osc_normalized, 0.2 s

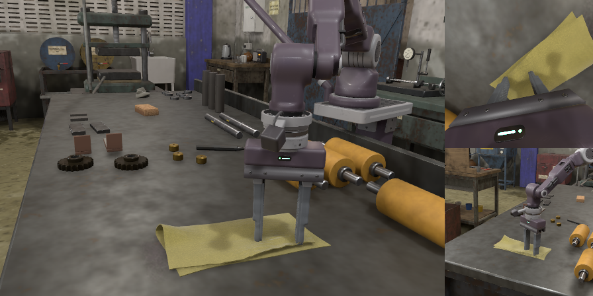R 596 193 15, -1 1 -100, 69 -73 -1, 50. Camera 986 524 301, -61 -74 -29, -78 63 2

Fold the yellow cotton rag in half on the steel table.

[0.000, 0.000, -0.006, 0.000, 0.000, 0.000, 0.09]
